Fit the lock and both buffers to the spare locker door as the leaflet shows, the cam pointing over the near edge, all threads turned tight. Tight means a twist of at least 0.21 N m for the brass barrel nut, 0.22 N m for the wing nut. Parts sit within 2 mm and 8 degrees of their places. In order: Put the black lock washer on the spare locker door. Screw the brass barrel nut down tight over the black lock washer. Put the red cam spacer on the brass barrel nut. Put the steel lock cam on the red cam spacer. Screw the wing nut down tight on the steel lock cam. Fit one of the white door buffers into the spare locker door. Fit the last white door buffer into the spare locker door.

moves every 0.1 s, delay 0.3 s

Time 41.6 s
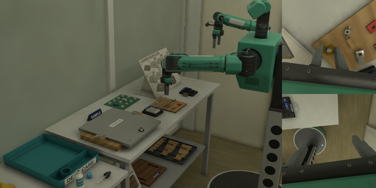C522 R644674908500600500548500588110e733644920 L546739832500600499516499401027e546654743

L500484496500499500500
L495477484500494500500
L490475469500489500500
L485482453500484500500
L481492442500481500500
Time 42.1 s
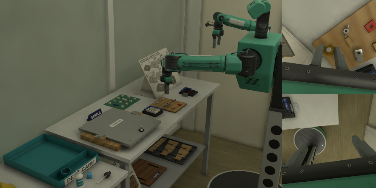C522 R644674908500600500548500588110e733644920 L545736832500600499517499401027e546652742

L480497437500479500500
L480497437500478500500e500495445
L480496438500478500500e503494446
Re498499501 L479496438500478500500e508496446
L479497437500478500500e510498447
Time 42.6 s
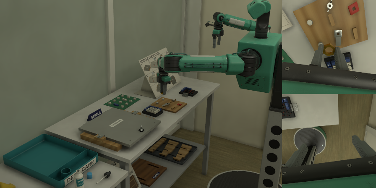C522 R644674907500600500548500588110e733644920 L536729807500600500545500411027e542647717

L480497437500478500500e513498449
L479495437500479500500e515496453
L479496437500479500500
L480497438500478500500
L480497438499478500500
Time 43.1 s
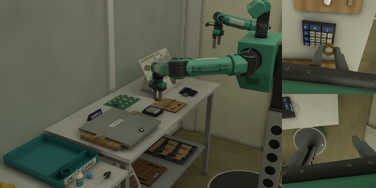C522 R644674908500600500548500588110e733644919 L523727771500600500580500440027e548644681

L480496437499478500500
L479496438500478500500e522499466
L480497438500478500500e521500470
L480496439500479500500e520501474
L481497442500480500500e518500479
